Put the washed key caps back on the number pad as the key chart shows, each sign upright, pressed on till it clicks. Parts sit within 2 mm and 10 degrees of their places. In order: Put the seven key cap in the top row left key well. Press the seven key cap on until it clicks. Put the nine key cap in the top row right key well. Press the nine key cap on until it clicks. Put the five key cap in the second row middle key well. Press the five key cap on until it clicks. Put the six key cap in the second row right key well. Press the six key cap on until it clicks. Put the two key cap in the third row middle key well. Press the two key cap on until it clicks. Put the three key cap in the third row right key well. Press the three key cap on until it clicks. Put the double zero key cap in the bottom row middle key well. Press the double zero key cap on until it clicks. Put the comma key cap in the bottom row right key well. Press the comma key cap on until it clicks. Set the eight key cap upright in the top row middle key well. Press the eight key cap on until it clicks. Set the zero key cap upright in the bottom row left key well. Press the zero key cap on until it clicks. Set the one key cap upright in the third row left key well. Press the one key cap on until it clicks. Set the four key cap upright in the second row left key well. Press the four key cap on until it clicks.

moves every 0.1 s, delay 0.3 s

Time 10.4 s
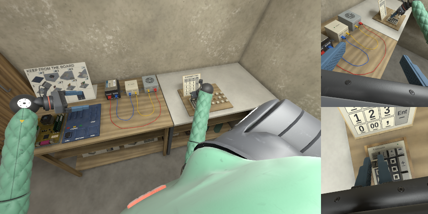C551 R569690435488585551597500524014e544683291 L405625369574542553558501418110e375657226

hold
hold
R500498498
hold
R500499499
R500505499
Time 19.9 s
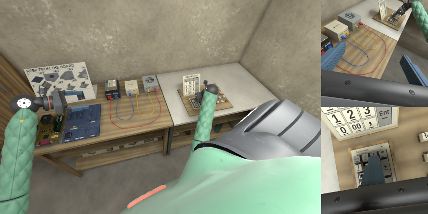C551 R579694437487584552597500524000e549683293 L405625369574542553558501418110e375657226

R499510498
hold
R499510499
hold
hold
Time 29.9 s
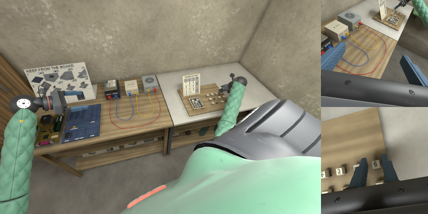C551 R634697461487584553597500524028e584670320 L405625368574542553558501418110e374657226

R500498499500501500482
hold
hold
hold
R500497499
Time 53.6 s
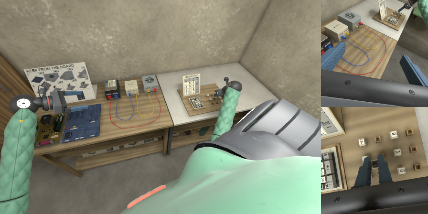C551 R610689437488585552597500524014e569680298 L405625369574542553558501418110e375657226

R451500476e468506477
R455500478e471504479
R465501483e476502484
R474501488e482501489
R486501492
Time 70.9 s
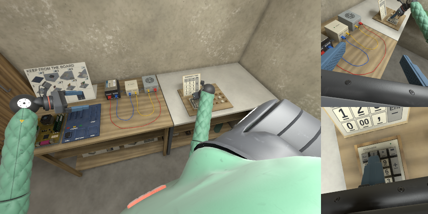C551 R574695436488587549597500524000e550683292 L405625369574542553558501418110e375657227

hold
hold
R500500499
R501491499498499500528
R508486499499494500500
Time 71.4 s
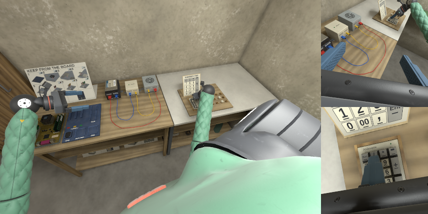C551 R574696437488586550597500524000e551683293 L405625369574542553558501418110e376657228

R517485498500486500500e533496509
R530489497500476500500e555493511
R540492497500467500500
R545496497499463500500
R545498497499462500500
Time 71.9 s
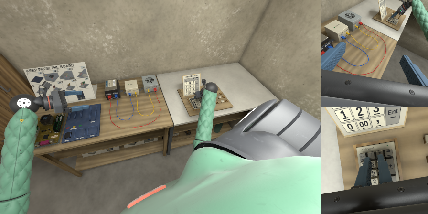C551 R578691436482587546593500537028e563682294 L406625369574542553558501418110e376657226

R544498497500463500500
R544497497500463500500
R543497496500463500500
R546497495500463500500
R544500495500464500500
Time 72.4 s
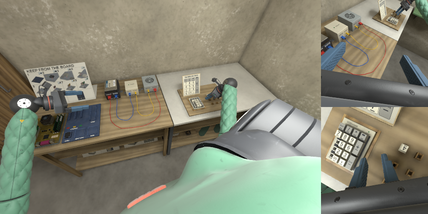C551 R600691435458587525551500586028e597671303 L405625369574542553558501418110e374657226

R542503496500466500500e552459526
R533506497500474500500e548460520
R525507497500481499500e539464515
R513504497500490499500e520479511
Re507491508
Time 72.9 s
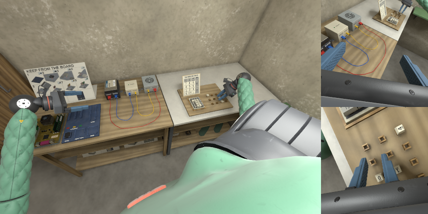C551 R623692434451587495489500599028e626652313 L404625368574542553558501418110e374657226

hold
hold
R499505499e504494505
R500511499e509490505
R501511498e506492505
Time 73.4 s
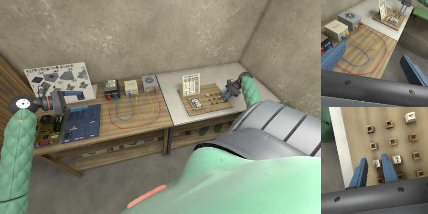C551 R627694433453588488476500597028e631647315 L404625368574542553558501418110e374657226

R500506498501500500482
hold
R499499499500500500500
hold
R500497499
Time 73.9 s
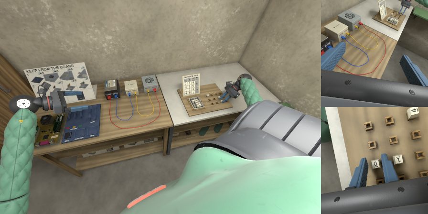C551 R627699433453588489476500597028e634645314 L404625368574542553558501418110e374657226

R500492498
R499485498500501500494
R493480497500505500504
R484479496500511500500
R470482493500522500500
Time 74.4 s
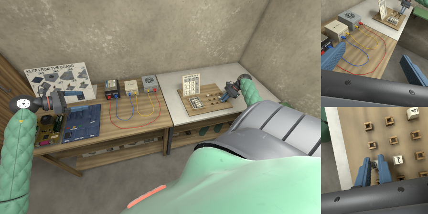C551 R627697433453588489477500597015e634644314 L404625368574542553558501418110e374657226

R457487490500532501500
R452492488501537501500
R452496489501538500500
R453499489500538500500
R453499489500538501500
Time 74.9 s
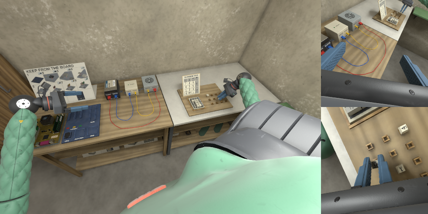C551 R611689430453588510521500598015e624658300 L404625368574542553558501418110e374657226

R453499489501538501500
R454499488500537500500
R455500488500536500500
R459500489500534500500
R467500491500527500500e432517491
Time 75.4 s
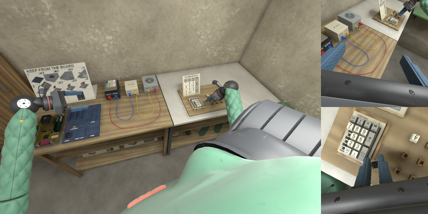C551 R587689425469587538578500563015e596676283 L405625369574542553558501418110e374657226

R476501493500520499500e435513497
R487501495500511499500e456507501
hold
hold
hold
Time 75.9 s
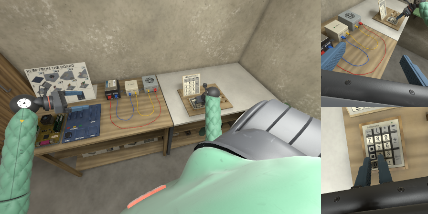C551 R572690422488587547597500525015e565684277 L405625369574542553558501418110e375657227

hold
hold
hold
R500498499
hold
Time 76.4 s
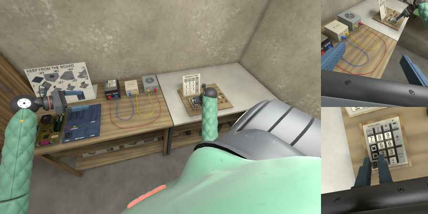C551 R572690421489588547597500524015e564684277 L405625369574542553558501418110e375657227

hold
hold
R500506499e484501504
R500512499e470502504
R499512499e469502505
R499507499500500500510e478501505
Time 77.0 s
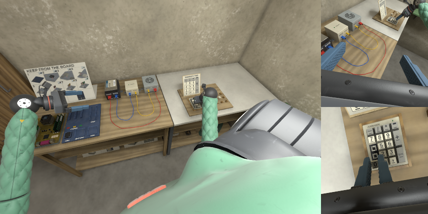C551 R572690421489588547597500524015e563684277 L405625369574542553558501418110e375657227

R500503498500500500506e487500504
hold
hold
hold
R500497499e492500506
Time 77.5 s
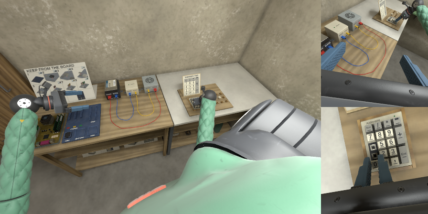C551 R573695421488587547597500524023e554685278 L405625369574542553558501418110e375657227

R499495499500500500479e486500508
R499495499e489500507
hold
hold
hold
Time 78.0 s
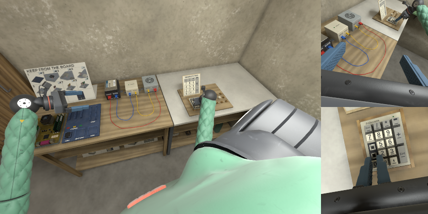C551 R572694421488587547597500524000e550685279 L405625369574542553558501418110e375657227

R501502498
R500506499
R500509499
R500510499
R500511499
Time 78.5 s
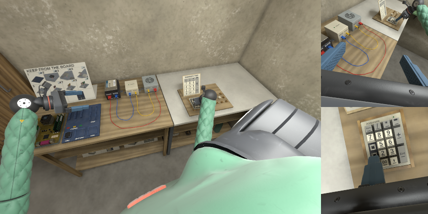C551 R573695421488588547597500524000e550685278 L405625369574542553558501418110e375657227

hold
hold
hold
R500500499
R501490500499500500528
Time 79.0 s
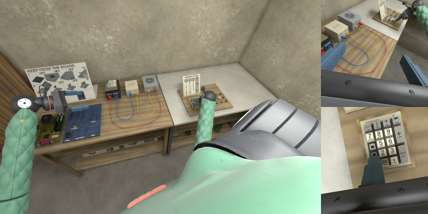C551 R573696422489587548597499524000e550685279 L405625369574542553558501418110e376657228

R508486504e507499512
R518485507e514498517
R531489512e521497522
R540493517e524495527
R545496520e527494529
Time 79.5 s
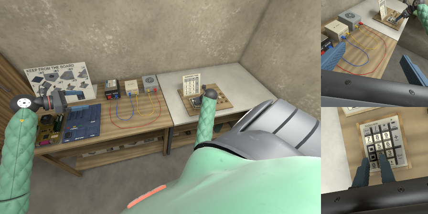C551 R577691424489587547597500524028e552684281 L405625369574542553558501418110e375657227

R545498520e526494528
R544498521e526493527
R544498520501500500500e526491527
R544498519e526490526
R544498519e526490526
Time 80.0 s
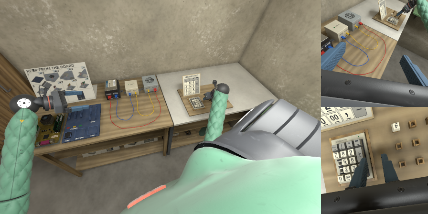C551 R598691434488587547597500524028e566682294 L405625369574542553558501418110e375657227

R542500519e525489525
R540503518e523489523
R531506513501500500500e516491518
R523507509e511493513
R511503504
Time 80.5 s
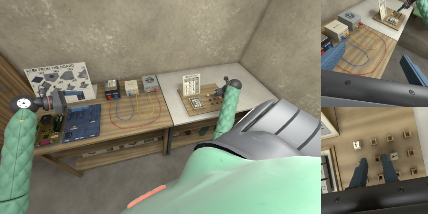C551 R621692444488587548597500524028e580676306 L405625369574542553558501418110e375657226

hold
R500498498
hold
hold
hold
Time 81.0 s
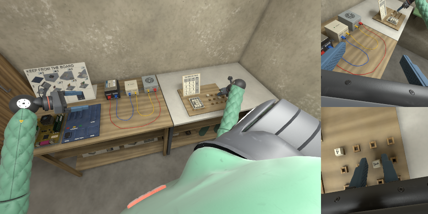C551 R627694447488587548597500524028e583675308 L405625368574542553558501418110e374657226

R499505499
R499511499
R499510499
R500506499500500500482
hold
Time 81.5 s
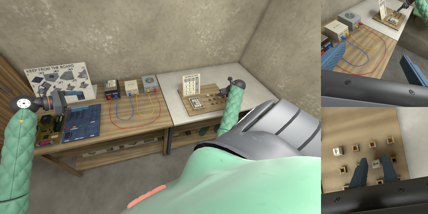C551 R627697447488587548597500524028e582675308 L405625369574542553558501418110e374657226

hold
hold
R500497498
R500492498500500500494
R498485498500500500504
R493480496500495500500
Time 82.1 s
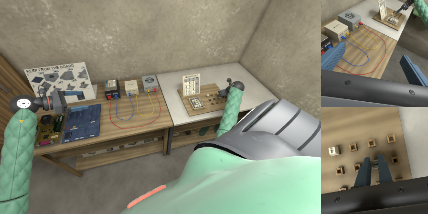C551 R627699447488587548597500524015e582675308 L405625368574542553558501418110e375657226

R484479493500488500500
R470482487500477500500e516498494
R458487482500468500500e520497490
R453492479500463501500e520497491
R451495479500462502500e518495496
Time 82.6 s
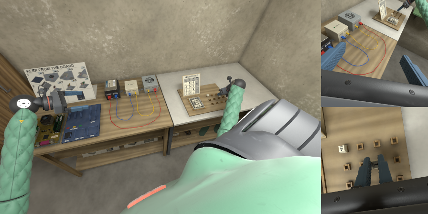C551 R622691445483587546594500535015e585675306 L405625368574542553558501418110e375657226

R450498479500461501500
R452499479500462501500
R452498478500462501500e520491505
R452497478500462501500e539483506
R454499478500462501500e553474508
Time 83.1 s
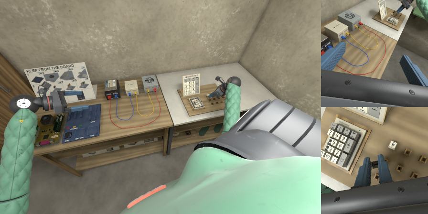C551 R597689436458587526552499585015e595673302 L405625369574542553558501418110e374657226

R459500479499465501500e551470514
R468500482499473501500e538474517
R477500487500481501500e520483515
R487500493500489501500
hold
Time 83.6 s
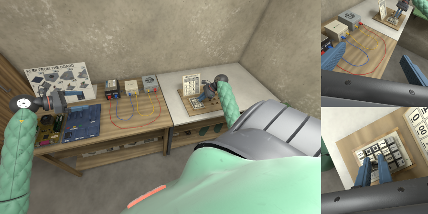C551 R574690425451587495489500599015e617661304 L405625369574542553558501418110e374657226

R499498498
hold
hold
hold
R499505499
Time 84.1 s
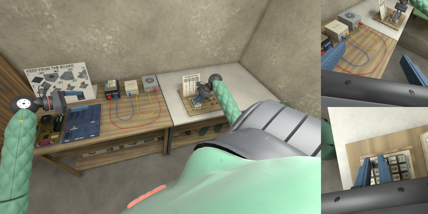C551 R569690423451587488476500597015e619660306 L405625368574542553558501418110e375657226

R499512499
R499512499
R500507499501500500510
R500502499501500500506
hold
hold
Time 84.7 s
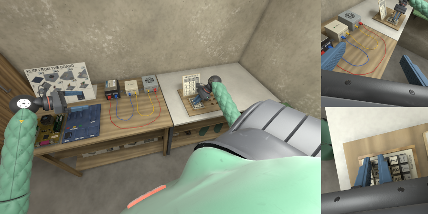C551 R569695423451586488476500597015e618660305 L405625369574542553558501418110e374657226

hold
R500496498
R500494498500500500479
hold
R500497499
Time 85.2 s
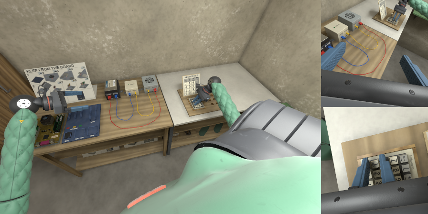C551 R569695423451587488476500597021e618660305 L405625369574542553558501418110e374657226

hold
hold
R500502499
R500506499
R500508498
R500510498
